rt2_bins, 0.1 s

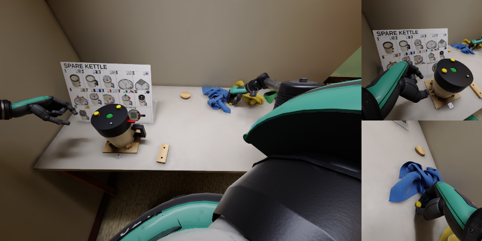R 425 -652 16, 0 0 -100, 92 40 0, 5, tips 15 31 124, 16 59 126, 6 44 71, -10 40 62, -21 40 56. L 573 140 191, -37 -53 -77, -82 57 -1, 20, tips 15 -23 125, 15 -71 125, 6 -43 74, -10 -40 66, -21 -39 60. Base. Head -32 48. Camera 91 -41 567, 52 -35 -77, -53 -85 3

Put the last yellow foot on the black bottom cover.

0 128 128 128 128 128 128 255 128 128 128 128 128 128 128 128 127 128 128 126 128 128 127 128 128 128 128 128 128 203 128 128 128 128 128 128 128 128 128 128 128 128 128 128 128 128 128 128 128 128
